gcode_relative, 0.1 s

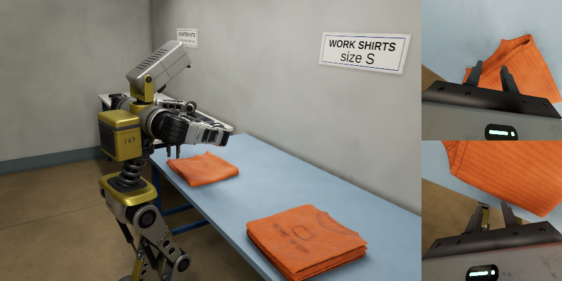R 268 114 98, 0 0 -100, 45 -89 0, 40. L 465 219 98, 0 0 -100, 46 -89 0, 40. Base. Camera -574 -1118 724, 63 70 -34, 75 -66 2

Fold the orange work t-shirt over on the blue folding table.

T1 G91 G1 X4.1 Y4.4 Z-2.2 A0.0 B0.0 C-2.0 S40.3
T2 G91 G1 X2.9 Y-2.5 Z-2.7 A0.0 B0.0 C-2.0 S40.3
